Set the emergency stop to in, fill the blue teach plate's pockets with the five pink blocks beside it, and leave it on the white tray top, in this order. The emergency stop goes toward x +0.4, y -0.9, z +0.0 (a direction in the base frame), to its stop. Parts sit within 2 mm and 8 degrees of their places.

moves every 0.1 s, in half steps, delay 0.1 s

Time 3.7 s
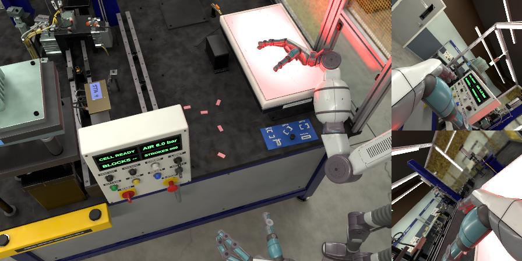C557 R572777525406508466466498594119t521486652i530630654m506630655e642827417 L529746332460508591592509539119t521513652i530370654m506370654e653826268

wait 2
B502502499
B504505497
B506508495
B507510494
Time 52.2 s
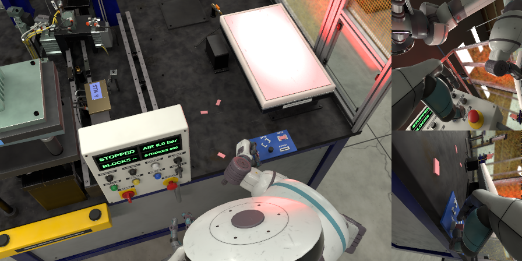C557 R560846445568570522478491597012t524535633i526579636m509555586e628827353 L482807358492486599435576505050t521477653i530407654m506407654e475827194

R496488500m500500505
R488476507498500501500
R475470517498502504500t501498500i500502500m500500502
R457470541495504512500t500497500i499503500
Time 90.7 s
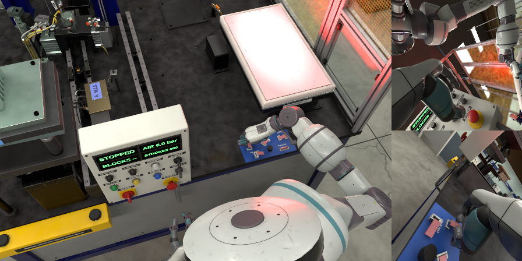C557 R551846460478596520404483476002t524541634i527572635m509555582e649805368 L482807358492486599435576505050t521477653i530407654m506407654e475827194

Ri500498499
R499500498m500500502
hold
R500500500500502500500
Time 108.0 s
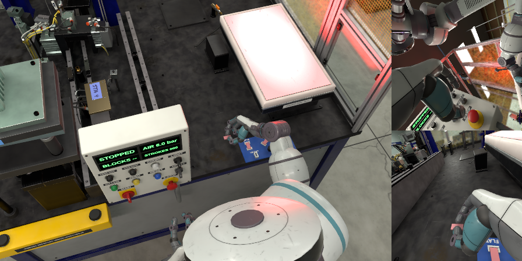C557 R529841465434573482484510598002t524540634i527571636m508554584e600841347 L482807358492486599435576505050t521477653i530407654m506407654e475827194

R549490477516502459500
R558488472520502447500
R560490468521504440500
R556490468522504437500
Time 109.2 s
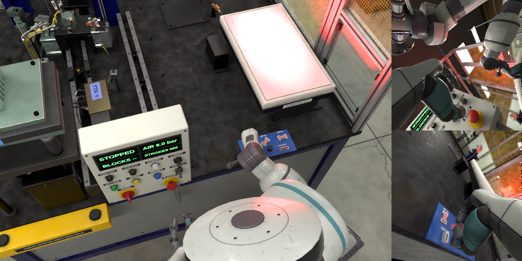C557 R558838450537591520488484598002t525541633i527571636m508555581e625830346 L482807358492486599435576505050t521477653i530407654m506407654e475827194

R502510480514502453500
R500514488509502467500
R499514494504502484500
R499512498500500493500
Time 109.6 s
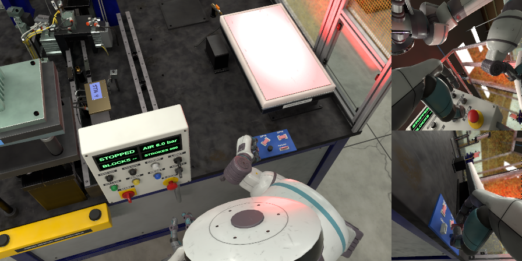C557 R560839447565571527484478596002t525541634i527571636m508555581e626829350 L482807358491486599435576505050t521477653i530407654m506407654e475827194

R499510498t500503499
Ri500497498m500500502
Rm500499503
hold
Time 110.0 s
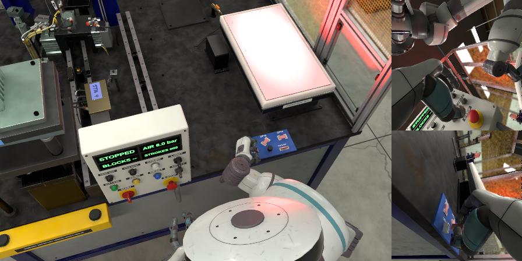C557 R560841447567569527483478596002t524540634i527571636m508555581e625829350 L482807358492486599435576505050t521477653i530407654m506407654e475827194

Rm500500502
hold
R500504500
R500510500
R500512500
R501512502
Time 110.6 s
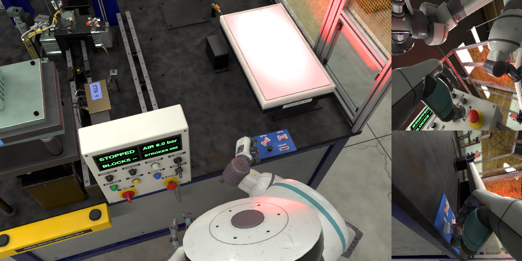C557 R560841447567569527483479596002t524540634i527571636m508555585e625830350 L482807358492486599435576505050t521477653i530407654m506407654e475827194

R500510500
hold
R501502497
R502500496
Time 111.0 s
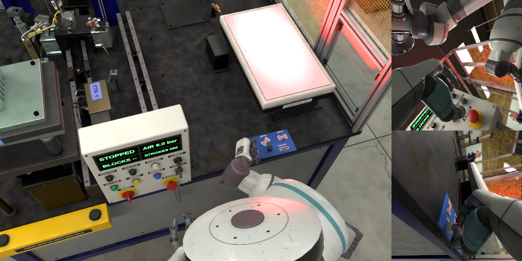C557 R560843447567569527483479596002t524540634i527571635m508555585e625830349 L482807358492486599435576505050t521477653i530407654m506407654e475827194

R501502497496500500500e503498505
R500504500490500499500
R499506505485500495500
R498508508480500493500
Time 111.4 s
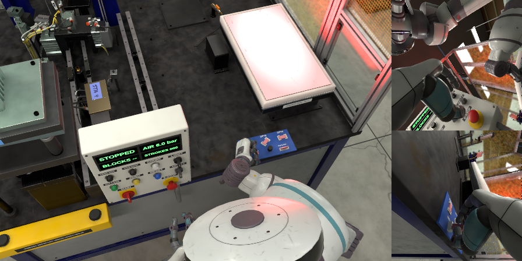C557 R560844446567570525483481597002t524540634i527571635m508555585e625829350 L482807358492486599435576505050t521477653i530407654m506407654e475827194

R497506506482500497500
R499502503490500499500
R500500500
hold
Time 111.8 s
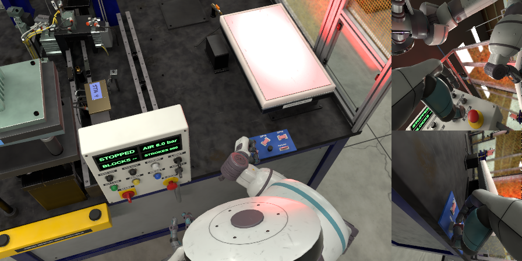C557 R560845447569570518482492598002t524540634i527571635m508555585e623830353 L482807358492486599435576505050t521477653i530407654m506407654e475827194

hold
R500502500
R500506500497500499500
R500506500
R499506503497500499500i500498499
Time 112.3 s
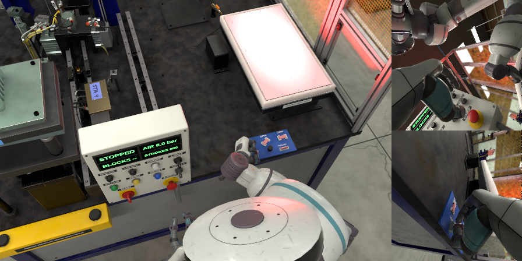C557 R560845447569570517482493598002t524540634i527571635m508555585e622830353 L482807358492486599435576505050t521477653i530407654m506407654e475827194

Rt500501500i500499500
Rt500499500i500501500
hold
Rt500499500i500502501
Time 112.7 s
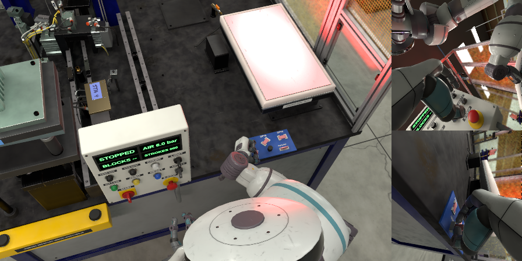C557 R560845447569570517482494598002t524540634i527571635m508555585e622831354 L482807357492486599435576505050t521477653i530407654m506407654e475827194

R500504500t500498500
Rt500496500i499505501
Rt500495500i499507501
Rt500497500i498507501
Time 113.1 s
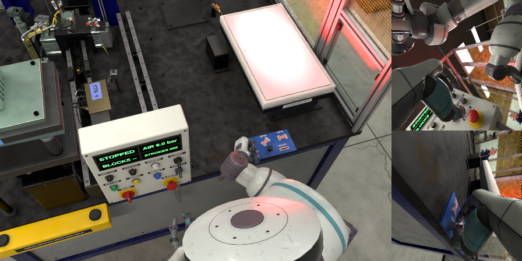C557 R559846447569570517482494598005t524538634i527572635m508555585e622831354 L482807358492486599435576505050t521477653i530407654m506407654e475827194

Rt500499500i499503500
hold
R500496500i500499500
R500490500i500499500
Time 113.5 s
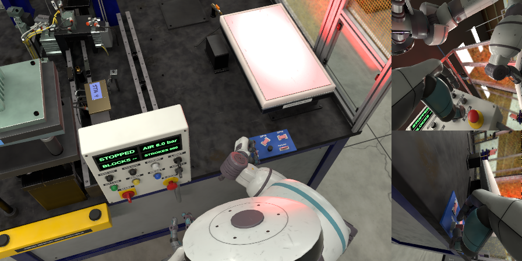C557 R559846447569570516482494598010t524536633i526578636m508555585e622831354 L482807358492486599435576505050t521477653i530407654m506407654e475827194

R500476500i500500499m500500502
R505464501t500502500i500501500m500499505
R516454504i500501500m500499506e511490519
R526454508m500500505e519484517
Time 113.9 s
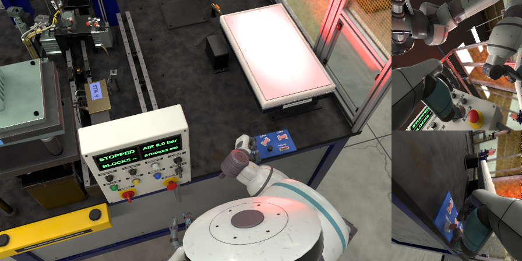C557 R560841447569570517482494598009t524536634i526578635m508554588e622830355 L482807358492486599435576505050t521477653i530407654m506407654e475827194

R528464509m500500503
R523474508t500501500
R514492504m500500501
R504496502
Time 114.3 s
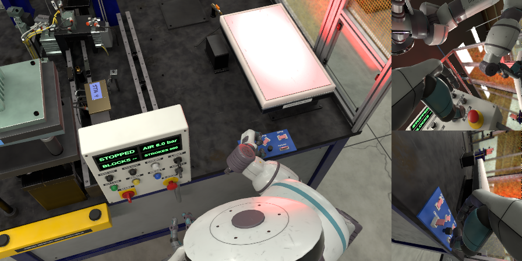C557 R565834449569570517482494598008t524538634i526578635m508554592e626828357 L482807358492486599435576505050t521477653i530407654m506407654e475827194

hold
Rm500500501
hold
Rt500499501i500502502m500500501
Rt500491510i498512512m499501511
Rt500474519i501530520m498518542
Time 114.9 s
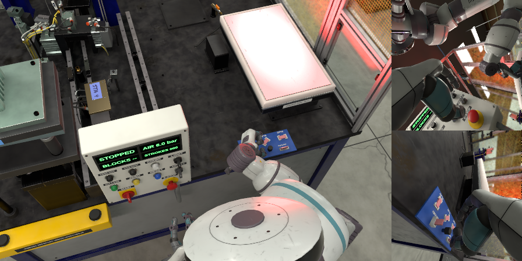C557 R565834449569570517482494598008t524538634i526579636m508554593e626827357 L482807358492486599435576505050t521477653i530407654m506407654e475827194

Rt501462518i503543515m499545557
Rt500462509i505538504m501570546
Rt498473500i507520498m502552520
Rt497486498i506507499m502531502
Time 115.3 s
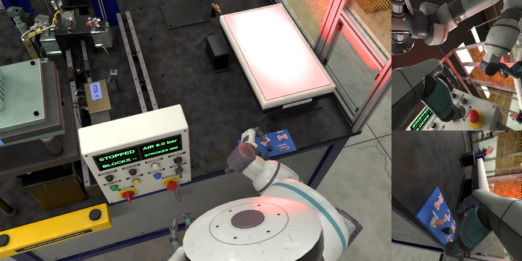C557 R565834449569570517482494598088t525501654i528622655m507595651e626827357 L482807358492486599435576505050t521477653i530407654m506407654e475827194

Ri504502500m501514500
hold
Rt500499500
R502500499499500503500t500503501i500494501m500493500
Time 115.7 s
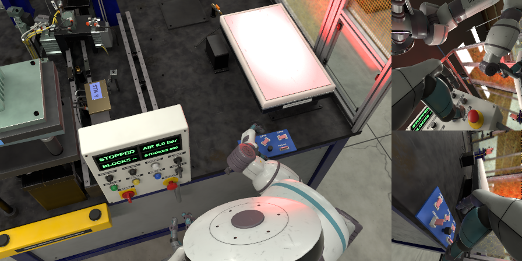C557 R565834449569570517482494598119t522487652i534630654m509629655e626827357 L482807358492486599435576505050t521477653i530407654m506407654e475827194

R503502501500500507500t500507501i500490501m500488499
R507506500500498516500t500510501i500489500
R513508502501494525500t500510500i500490500m500491500
R520510502501492534500t500510500i500490500m500491501
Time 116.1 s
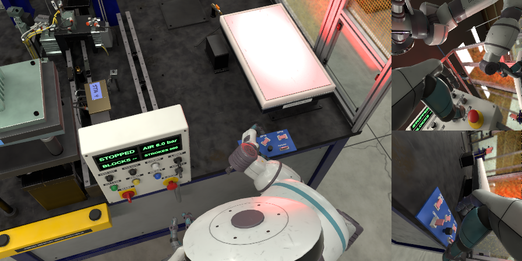C557 R566834449565574517482494598105t522494653i534620655m509619654e627828355 L482807358492486599435576505050t521477653i530407654m506407654e475827194

R523508503502492540500t500510500i500489500m500489500
R524506502501492546500t500511500i500489500m500489500
R524502502501490546500t500511500i500489500m500489500
R525500504501490546500t500511500i500489500m500489500
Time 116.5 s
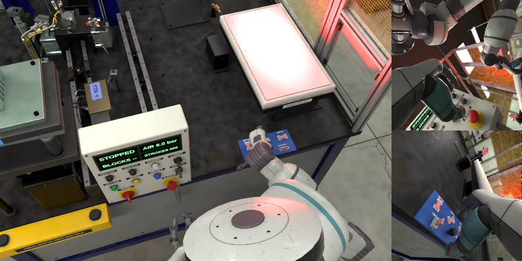C557 R568837450543588520479488597080t522506653i534607655m509607654e633826341 L482807358492486599435576505050t521477653i530407654m506407654e475827194

R524496505503490545500t500511500i500489500m500489500
R525492504500492544500t500510500i500489500m500489500
R525490504500492544500t500510500i500495500m500490500
R524488505501492541500t500509500i500495500m500495500
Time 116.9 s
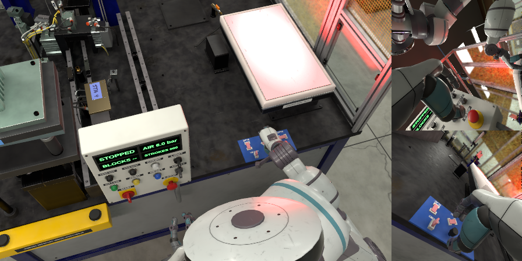C557 R572836450513597522477481596053t522519653i534593655m509593655e639821327 L482807358492486599435576505050t521477653i530407654m506407654e475827194

R521488504501492538500t500499500i500498500m500499500
R516488504501494530500t500502499i500495499m500497499
R511490503500498521500t500501500i500498500m500498500
R505496501500500512500t500505500
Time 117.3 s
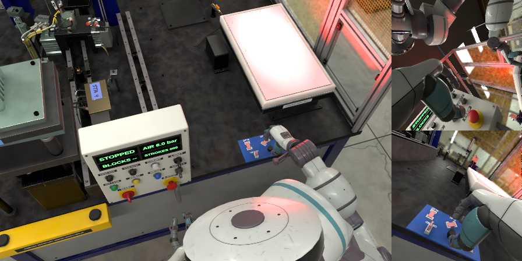C557 R575834451487597522478476594044t522524653i534588654m509588654e645816319 L482807358492486599435576505050t521477653i530407654m506407654e475827194

Rt499500500i500501500m500501500
R500500500t500503500i500498500m500498500
Rt500501500i500499500m501500500
Rm500499500
R500502500t500501500i500501500m500501500
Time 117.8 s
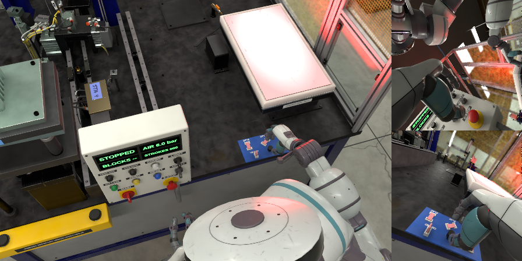C557 R575833451482596522479475594037t522528653i534586654m509586654e646815318 L482807358492486599435576505050t521477653i530407654m506407654e475827194

R500510500
R500522500
R500534500500498500500
R500542500
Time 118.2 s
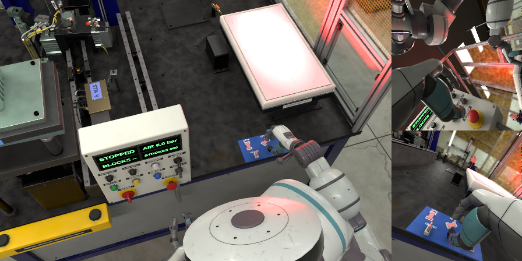C557 R575834451482596522479475594037t522529653i534587654m509586654e645816317 L482807358492486599435576505050t521477653i530407654m506407654e475827194

R500540500
R500530500
R500516500
hold
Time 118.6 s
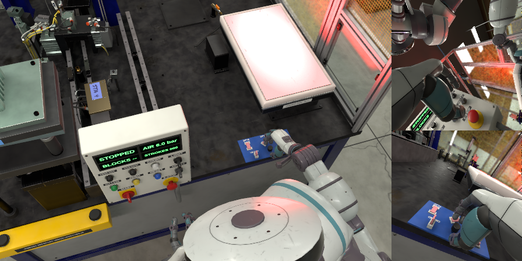C557 R575842451482596522478475594037t522529653i534587654m509587654e644817315 L482807358492486599435576505050t521477653i530407654m506407654e475827194

hold
Rt500501500i500499500m500498500
Rt500505500i500495500m500495500
hold
Ri500495500m500495500
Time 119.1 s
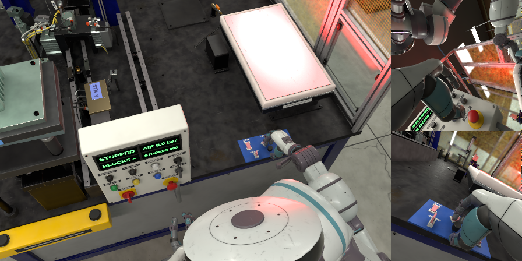C557 R575843451482596522478475594034t522530653i534585655m509585654e643817315 L482807358492486599435576505050t521477653i530407654m506407654e475827194

Rt499504500i500495500m500495500
Ri500495500m500495500
Rt500504500i500495500m500495500
Rt500504500i500495500m500495500
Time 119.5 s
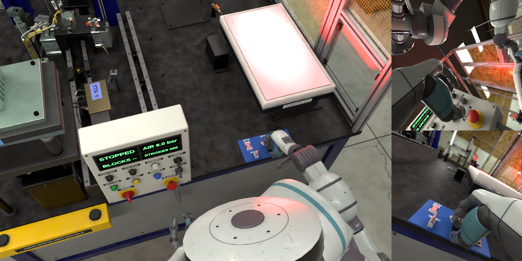C557 R575843451482596522478475594024t521535653i534579655m509579654e643817315 L482807358492486599435576505050t521477653i530407654m506407654e475827194

Rt500504500i500495500m500495500
Rt500504500i500497500m500499500
Rt500505499i499497499m500497499
Rt502518494i498491497m499491496
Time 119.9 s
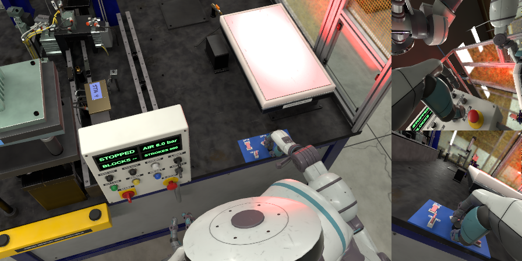C557 R575843451482596522478475594015t521539653i534574655m509574655e643817315 L482807358492486599435576505050t521477653i530407654m506407654e475827194

Rt503530488i497485494m499485492
Rt504532487i497483494m499484492
R500498500t504532487i497482493m499483492
R500492500
R500484500
R500470500t503532487
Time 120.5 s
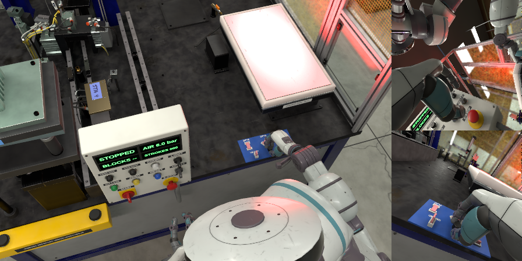C557 R575843451482596521478475594011t522542653i534573655m509573654e643817315 L482807358492486599435576505050t521477653i530407654m506407654e475827194

R500462500
R500462500
R500472500
R500484500
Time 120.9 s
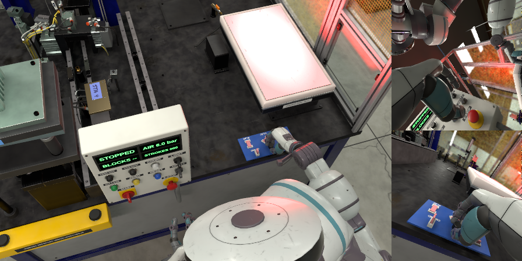C557 R575838451482596521478475594011t522542653i534573655m509573654e645815317 L482807358492486599435576505050t521477653i530407654m506407654e475827194

hold
hold
R504488500503500501500
R512474500
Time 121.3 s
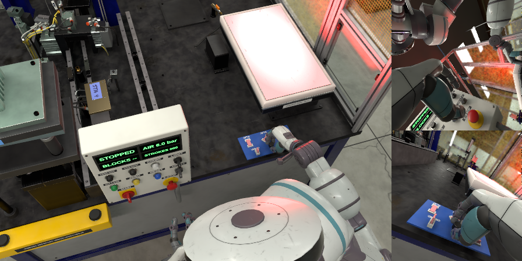C557 R575836452482596521478475594011t522542653i534573655m509573654e646815317 L482807358492486599435576505050t521477653i530407654m506407654e475827194

R525450504
R538428506
R543408510
R540398514
